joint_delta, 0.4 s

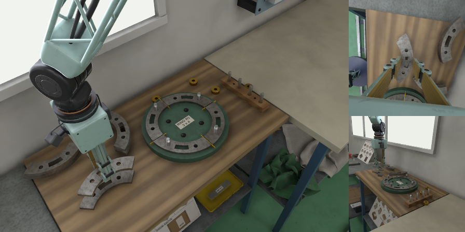R joints 59 46 98 0 35 123, 449 -699 905, 0 -1 -100, -3 -100 1, 41. Torso joints 150. Base. Camera 554 -224 1585, -41 -53 -74, -76 65 -5

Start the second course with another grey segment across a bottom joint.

R561483510503512436490 B500500500
